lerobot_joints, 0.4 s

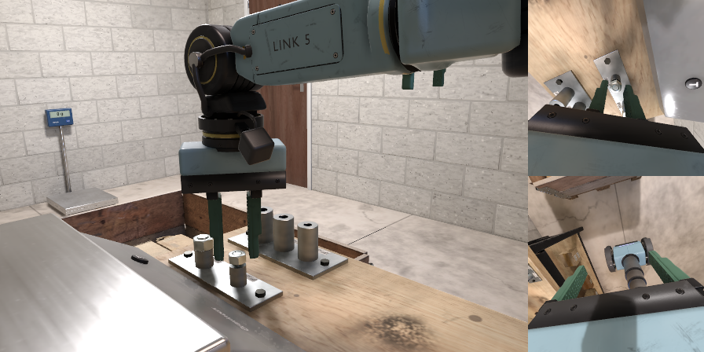R joints 104 1 -85 79 -77 98 -101, 416 67 216, 0 0 -100, 0 -100 0, 110. L joints 18 90 -23 86 90 -84 141, 346 610 52, 1 0 -100, 58 81 1, 28. Torso joints 295. Camera -22 892 251, 72 -65 -24, -67 -74 -3
{"right_j1.pos": 104.4, "right_j2.pos": 1.1, "right_j3.pos": -84.9, "right_j4.pos": 78.6, "right_j5.pos": -76.9, "right_j6.pos": 98.0, "right_j7.pos": -101.0, "right_grip.pos": 100, "left_j1.pos": 18.0, "left_j2.pos": 89.6, "left_j3.pos": -23.4, "left_j4.pos": 86.1, "left_j5.pos": 89.9, "left_j6.pos": -84.0, "left_j7.pos": 140.6, "left_grip.pos": 26, "t1.pos": 294.6}

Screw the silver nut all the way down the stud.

{"right_j1.pos": 104.4, "right_j2.pos": 1.1, "right_j3.pos": -84.9, "right_j4.pos": 78.5, "right_j5.pos": -76.9, "right_j6.pos": 98.0, "right_j7.pos": -101.0, "right_grip.pos": 100, "left_j1.pos": 18.1, "left_j2.pos": 89.3, "left_j3.pos": -23.2, "left_j4.pos": 86.1, "left_j5.pos": 89.5, "left_j6.pos": -84.3, "left_j7.pos": 106.1, "left_grip.pos": 12, "t1.pos": 294.6}
